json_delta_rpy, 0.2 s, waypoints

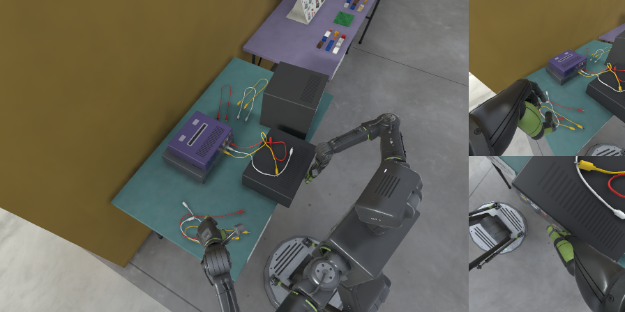R 257 -235 132, -69 -19 -70, 67 19 -71, 28, tips 55 104 75, 26 141 100, 4 154 102, -18 143 100, -40 122 85. L 379 335 419, 1 -42 -91, -100 0 -1, 11, tips 18 -28 106, 17 -66 108, 7 -43 74, -10 -40 66, -21 -40 59. Base. Camera 138 497 1391, 37 -36 -86, -70 -71 0

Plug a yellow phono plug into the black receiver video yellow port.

{"right": {"position": {"x": 0.2, "y": -0.2, "z": -20.5}, "rotation": {"roll": 0.1, "pitch": -0.3, "yaw": 0.0}, "thumb": {"thumb_x": -0.5, "thumb_y": 0.0, "thumb_z": 0.0}, "index": {"index_x": 0.2, "index_y": 2.6, "index_z": -3.8}, "middle": {"middle_x": -0.1, "middle_y": 0.2, "middle_z": -0.3}, "ring": {"ring_x": -0.1, "ring_y": 2.3, "ring_z": -3.5}, "little": {"little_x": 0.1, "little_y": 0.3, "little_z": -0.4}}, "left": {"thumb": {"thumb_x": 0.0, "thumb_y": -0.1, "thumb_z": 0.0}, "index": {"index_x": -0.2, "index_y": -0.3, "index_z": -0.2}, "middle": {"middle_x": 0.0, "middle_y": -0.1, "middle_z": 0.1}, "little": {"little_x": -0.5, "little_y": -0.1, "little_z": -0.3}}, "base": {"forward": 0.1, "left": 0.0, "turn_left": 0.0}}
